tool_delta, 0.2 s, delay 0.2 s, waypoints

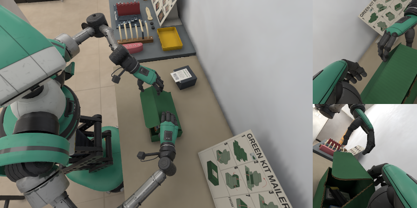R 48 705 304, -1 77 64, 11 -64 76, 84, tips 14 -3 124, 20 98 125, 4 95 125, -13 91 121, -27 92 108. L -16 626 438, 13 99 -2, -96 13 26, 64, tips 15 -8 125, 21 -88 126, 4 -87 125, -12 -86 122, -27 -88 109. Base. Camera 1645, 2 86 51, 100 -2 0

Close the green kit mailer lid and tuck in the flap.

R500500500500500500497t500501500i500498501m500500500r500501500l499502500 L532496514503498470496t500498500i500504500m500503500r500500500l500501500 B500500500
